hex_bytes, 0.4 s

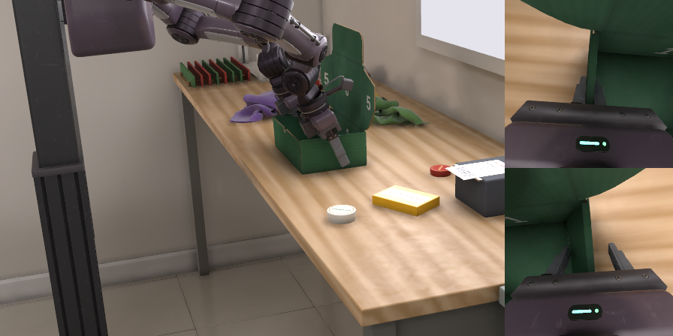R 157 553 1719, 37 93 9, 22 0 -98, 70. L 106 559 1945, 38 92 8, 22 0 -98, 9. Base. Camera 585, -2 31 95, 100 7 0

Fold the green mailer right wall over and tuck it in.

7F67FE824809808803C1B800800800800800800F64800800800
